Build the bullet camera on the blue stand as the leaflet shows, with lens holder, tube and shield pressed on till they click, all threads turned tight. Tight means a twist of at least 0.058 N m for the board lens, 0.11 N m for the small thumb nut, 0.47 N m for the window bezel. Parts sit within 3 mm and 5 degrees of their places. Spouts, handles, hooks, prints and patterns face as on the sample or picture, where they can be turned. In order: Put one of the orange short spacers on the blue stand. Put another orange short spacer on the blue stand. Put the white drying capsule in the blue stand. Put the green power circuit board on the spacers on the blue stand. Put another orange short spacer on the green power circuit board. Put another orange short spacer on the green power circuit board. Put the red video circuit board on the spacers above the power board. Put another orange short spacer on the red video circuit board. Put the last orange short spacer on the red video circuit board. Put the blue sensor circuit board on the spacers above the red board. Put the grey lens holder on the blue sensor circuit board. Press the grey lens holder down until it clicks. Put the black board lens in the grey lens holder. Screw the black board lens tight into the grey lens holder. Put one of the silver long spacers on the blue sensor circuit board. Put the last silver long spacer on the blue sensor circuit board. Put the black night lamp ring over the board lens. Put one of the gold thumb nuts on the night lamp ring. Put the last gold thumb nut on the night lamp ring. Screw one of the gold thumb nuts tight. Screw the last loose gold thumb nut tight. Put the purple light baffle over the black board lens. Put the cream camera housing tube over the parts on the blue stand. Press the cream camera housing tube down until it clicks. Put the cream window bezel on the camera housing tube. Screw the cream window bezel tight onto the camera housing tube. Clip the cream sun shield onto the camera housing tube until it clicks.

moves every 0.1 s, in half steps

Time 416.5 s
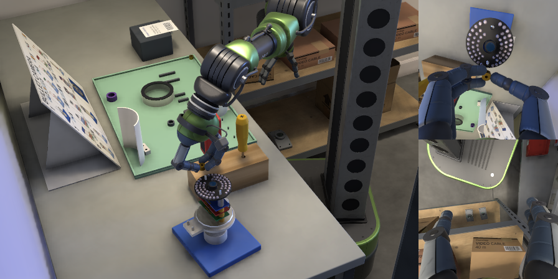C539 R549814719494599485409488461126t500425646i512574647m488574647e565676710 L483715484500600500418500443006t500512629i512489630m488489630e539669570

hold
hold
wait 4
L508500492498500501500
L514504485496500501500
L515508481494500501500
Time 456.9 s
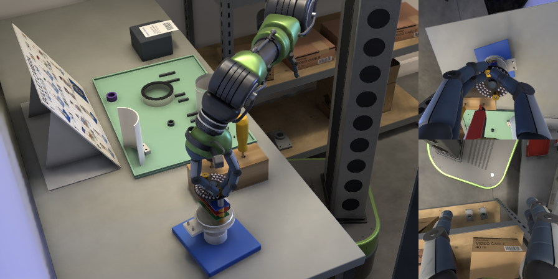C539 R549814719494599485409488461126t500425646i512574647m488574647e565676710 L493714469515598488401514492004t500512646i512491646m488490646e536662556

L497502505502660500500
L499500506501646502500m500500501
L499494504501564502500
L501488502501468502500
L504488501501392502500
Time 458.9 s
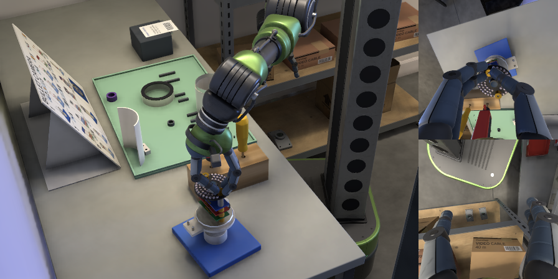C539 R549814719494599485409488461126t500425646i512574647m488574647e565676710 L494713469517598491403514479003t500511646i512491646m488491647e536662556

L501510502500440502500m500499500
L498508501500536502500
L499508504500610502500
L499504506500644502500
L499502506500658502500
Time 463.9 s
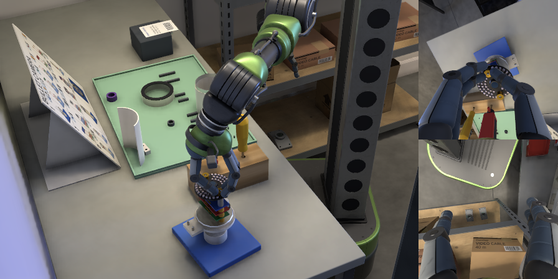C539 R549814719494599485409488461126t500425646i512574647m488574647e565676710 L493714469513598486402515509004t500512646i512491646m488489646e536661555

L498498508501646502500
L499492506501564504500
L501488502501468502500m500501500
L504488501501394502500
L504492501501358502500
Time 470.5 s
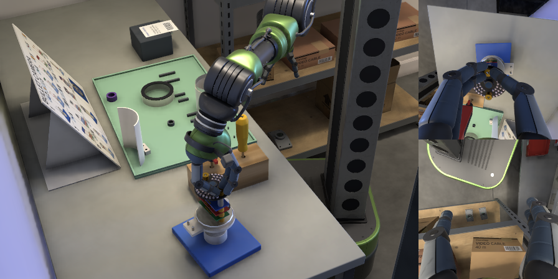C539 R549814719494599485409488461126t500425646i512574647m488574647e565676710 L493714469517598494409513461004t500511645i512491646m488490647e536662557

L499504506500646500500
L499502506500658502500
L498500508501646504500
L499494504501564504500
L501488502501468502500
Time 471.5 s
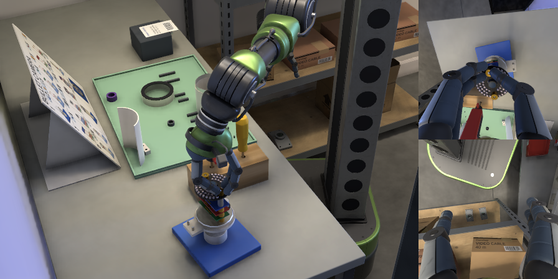C539 R549814719494599485409488461126t500425646i512574647m488574647e565676710 L494714469518598494408514465004t500511646i512491646m488490647e536662557

L498508501500536502500
L497506503500610502500
L499504506500646502500
L498502508500658502500
L498500508501646502500
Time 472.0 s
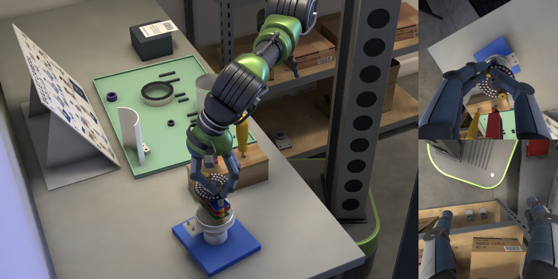C539 R549814719494599485409488461126t500425646i512574647m488574647e565676710 L493714469512598485403514519004t500511645i512491646m488490646e536661554

L499494506501564502500
L501488502501468502500
L502488500501394502500
L504490501500358502500
L505496503500346502500
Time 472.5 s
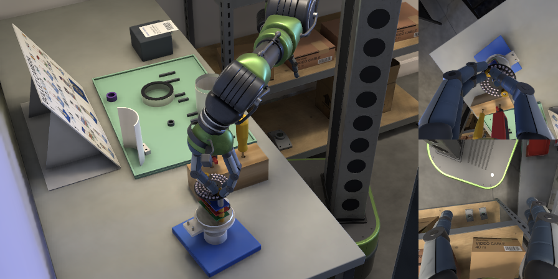C539 R549814719494599485409488461126t500425646i512574647m488574647e565676710 L493713468513598487401514506004t500511646i512491646m488490647e536661554

L507498504498350501500
L503500503497390503500
L501498502497438503500
hold
L501498502
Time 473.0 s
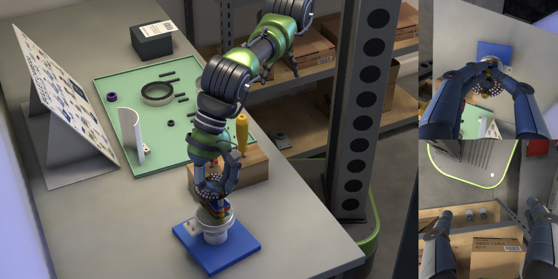C539 R549814719494599485409488461126t500425646i512574647m488574647e565676710 L494713469518598497420513441004t500511646i512491646m488490646e535663558

hold
hold
L501504502
L500508502500508500500
L498510501500550500500
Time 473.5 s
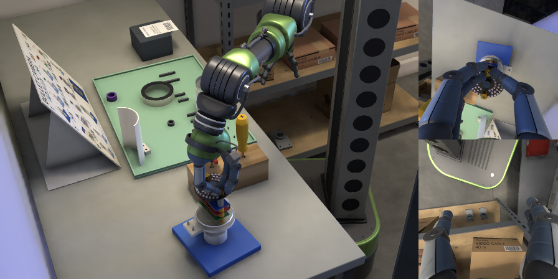C539 R549814719494599485409488461126t500425646i512574647m488574647e565676710 L494714469518598497419513442003t500511645i512491646m488490647e535663558

L498508501500598498500
L497506503500634500500
L497504505502652500500
L497502505501660502500
L499500506501646502500
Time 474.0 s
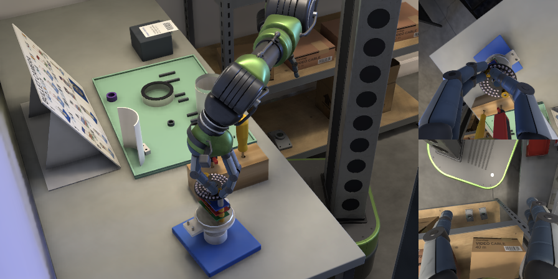C539 R549814719494599485409488461126t500425646i512574647m488574647e565676710 L493714469510598484406515530004t500511645i512491646m488490647e536660553

L499494504501564504500
L502488500501466502500
L502488499501392502500
L504492499500356500500
L506500501500346502500
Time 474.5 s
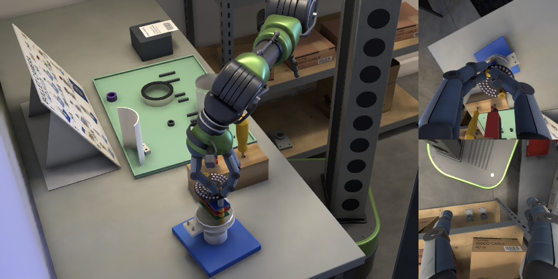C539 R549814719494599485409488461126t500425646i512574647m488574647e565676710 L493713468515598489401514495004t500511646i512491646m488490647e536661554

L503506503498358501500
L501510502497440503500
L498508501498534501500
L497506503500610500500
L497504505500646500500
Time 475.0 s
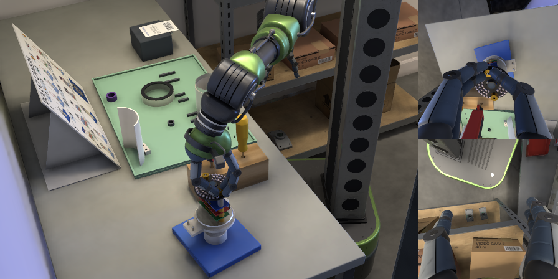C539 R549814719494599485409488461126t500425646i512574647m488574647e565676710 L493714468516598489402514487004t500511645i512491646m488489647e536662556

L497502505501658502500
L498500508501646504500
L499492504501564504500
L501488502501470502500
L502488500501394502500
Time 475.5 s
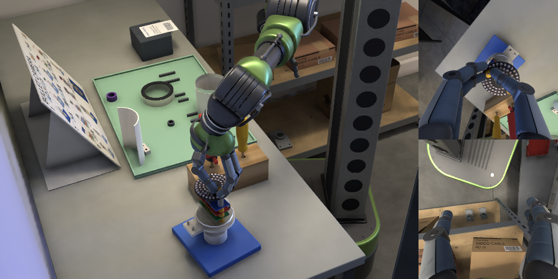C539 R549814719494599485409488461126t500425646i512574647m488574647e565676710 L493714468509598483407514535004t500511646i512491646m488490647e536659551

L504492501500358502500
L505500503500344502500
L503506503500358502500
L500510502500440502500
L498508501500536502500
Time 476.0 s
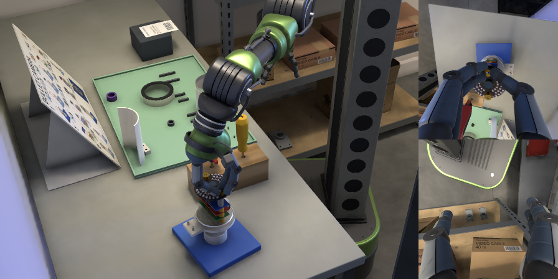C539 R549814719494599485409488461126t500425646i512574647m488574647e565676710 L493714468518598495411514457004t500511645i512491646m488489647e535662557

L499506504500610502500
L499504506500646502500
L499502506500658502500
L496498507501646502500
L499492504501564502500
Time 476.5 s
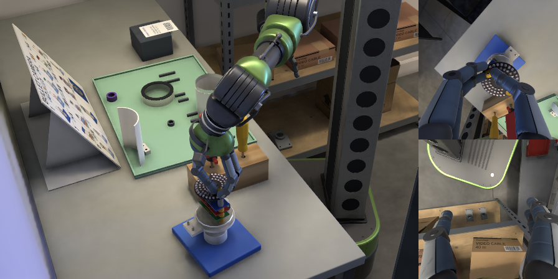C539 R549814719494599485409488461126t500425646i512574647m488574647e565676710 L493714469507598482412515545005t500512646i512491646m488489647e536659552

L500488502501468502500
L502488500501394502500
L504492501500358502500
L505500503500346502500
L505506503497358503500
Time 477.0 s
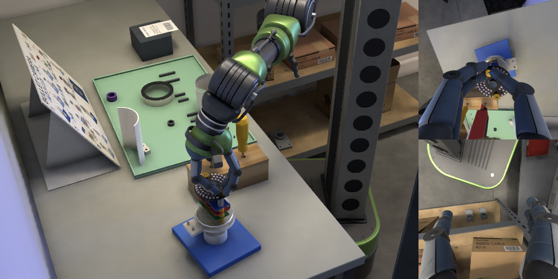C539 R549814719494599485409488461126t500425646i512574647m488574647e565676710 L494714468517598492405515474004t500511646i512491646m488490647e536662556

L501510502497440503500
L498508501500536502500
L497506503500610500500
L497504505500644500500
L497502505500658502500
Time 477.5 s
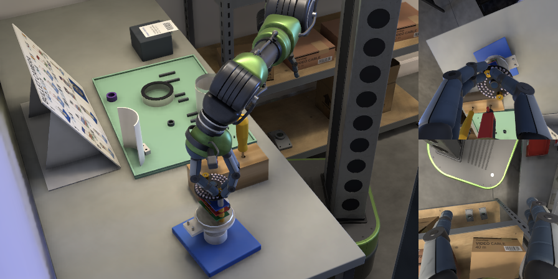C539 R549814719494599485409488461126t500425646i512574647m488574647e565676710 L493714468513598486401515508004t500511645i512491646m488490646e536661555

L498498508501646502500
L499492504501564502500
L500488502501468502500
L502488500501394502500
L504490501501358502500
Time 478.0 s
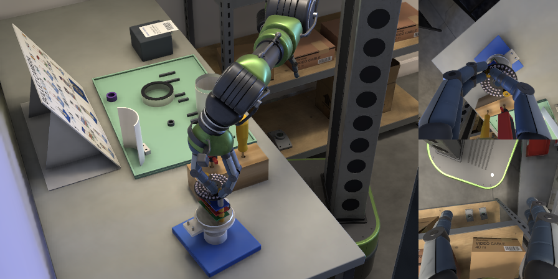C539 R549814719494599485409489461126t500425646i512574647m488574647e565676710 L493713468512598485402514516004t500511646i512491646m488490647e536660553

L507496504500346502500
L507498504497350503500
L503500503497390503500
L500498502497438503500
hold
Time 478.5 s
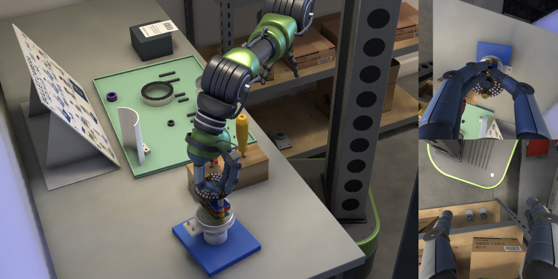C539 R549814719494599485409488461126t500425646i512574647m488574647e565676710 L494713468518598497420513441004t500511646i512491646m488490646e535663558

hold
hold
L503498503
L503502503
L501506502
L501508502500526500500
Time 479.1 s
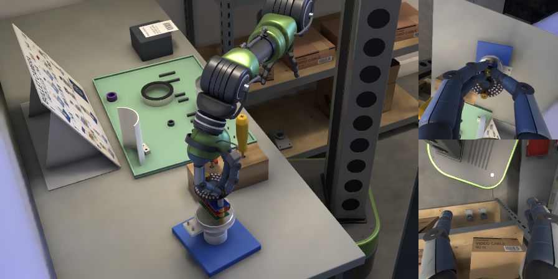C539 R549814719494599485409488461126t500425646i512574647m488574647e565676710 L494714469518598498421513440004t500511646i512491646m488490646e535663558

L500508502500574500500
L499508504500618498500
L497506503500646500500
L497504505502658500500
L497502505501662502500
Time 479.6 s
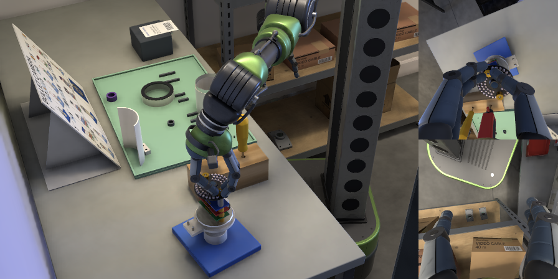C539 R549814719494599485409488461126t500425646i512574647m488574647e565676710 L493714469513598486401515508004t500511645i512491646m488490646e536661554

L499498506501610502500
L500492502501514504500
L502488500501424502500
L504490499501370502500
L504494501500348502500
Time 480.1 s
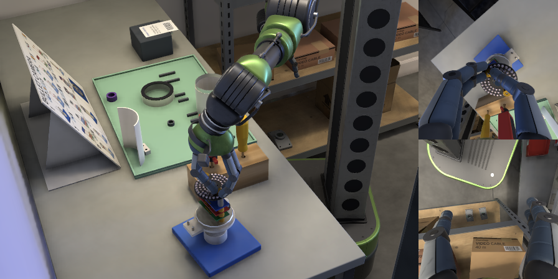C539 R549814719494599485409488461126t500425646i512574647m488574647e565676710 L493714468512598486402514516004t500511646i512491646m488490647e536661553

L506504501498342501500
L504508501498394501500
L500510502498490501500
L497508503500578502500
L499506506500632500500
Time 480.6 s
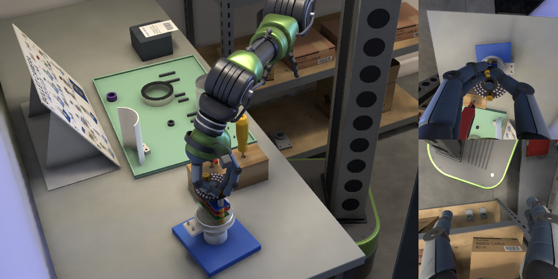C539 R549814719494599485409488461126t500425646i512574647m488574647e565676710 L493714468517598492406514468004t500511645i512491646m488489647e536662557

L499504506501654502500
L498502508501662502500
L499496506501610502500
L499490504501516502500
L501488502501426502500
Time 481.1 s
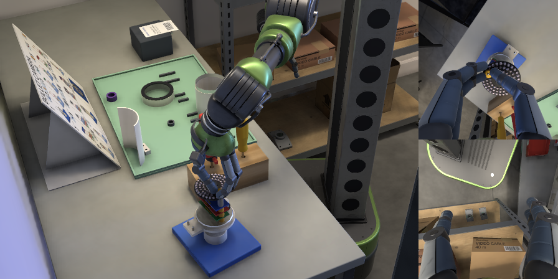C539 R549814719494599485409488461126t500425646i512574647m488574647e565676710 L493714468506598482413514546005t500512646i512491646m488489647e536659551

L504490501501372502500
L506494501500350502500
L505504503500342502500
L501508502497394503500
L497510503497488503500
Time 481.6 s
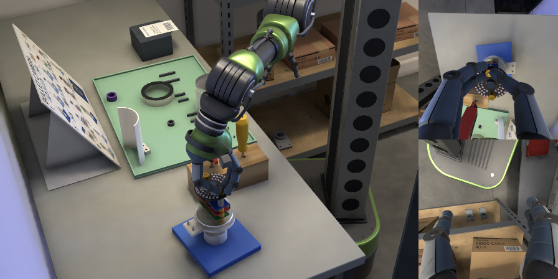C539 R549814719494599485409488461126t500425646i512574647m488574647e565676710 L494714469518598495410514458003t500511645i512491646m488490647e536662557

L497508503500578502500
L499506506500632500500
L499504506500654500500
L499502506501662502500
L499496506501610502500
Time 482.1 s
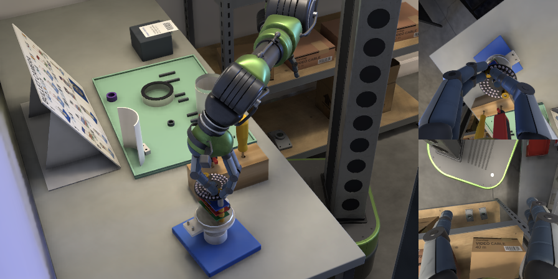C539 R549814719494599485409488461126t500425646i512574647m488574647e565676710 L493715468510598483406515529005t500512646i512491646m488489647e536660553

L499490504503516503500
L501488502501426502500
L504490501501372502500
L506494501500350502500
L505504503500342502500
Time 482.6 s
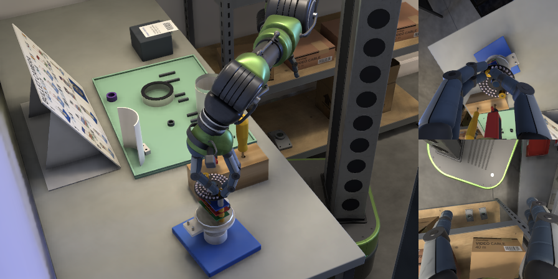C539 R549814719494599485409488461126t500425646i512574647m488574647e565676710 L494714468515598489401514495004t500511646i512491646m488490647e536661555

L501508502497394503500
L497510503497488503500
L497508503500578502500
L499506506500632500500
L499504506500654500500
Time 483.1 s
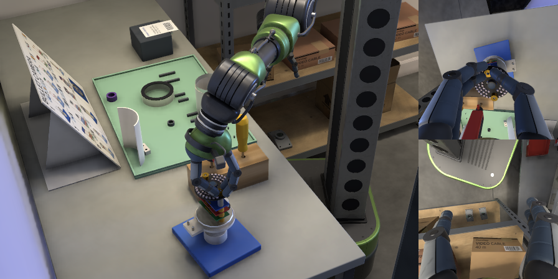C539 R549814719494599485409488461126t500425646i512574647m488574647e565676710 L493715468516598489402514486004t500511646i512491646m488490647e536662556

L499502506501662502500
L499496506501610502500
L499490504501516502500
L501488502501426502500
L504490501501372502500
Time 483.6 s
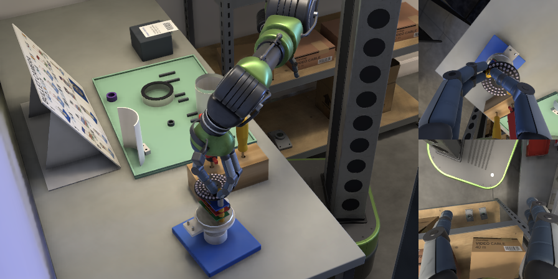C539 R549814719494599485409488461126t500425646i512574647m488574647e565676710 L493714468509598483407514535005t500512646i512491646m488490647e536660552

L506492501500350502500
L507496504500342502500
L505498503497368503500
L501500502497416503500
hold
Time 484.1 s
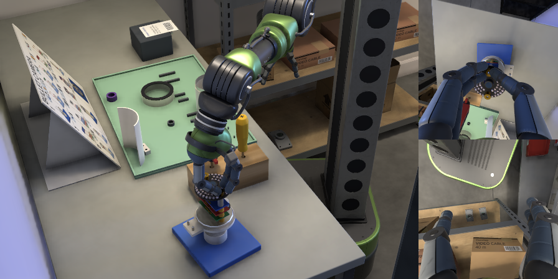C539 R549814719494599485409488461126t500425646i512574647m488574647e565676710 L494713469518598497417513445004t500511646i512491646m488490647e535663558

L501500502500486502500
L501498504
hold
hold
L501506504500496500500
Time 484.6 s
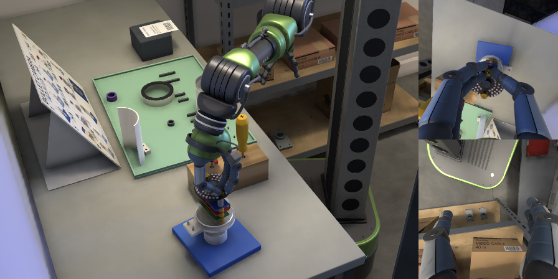C539 R549814719494599485409488461126t500425646i512574647m488574647e565676710 L494714469517598498421513440004t500511646i512491646m488490647e535663558

L501514502500502500500
L499516504500536498500
L499512504500580498500
L499510504500614500500
L499510504500632500500
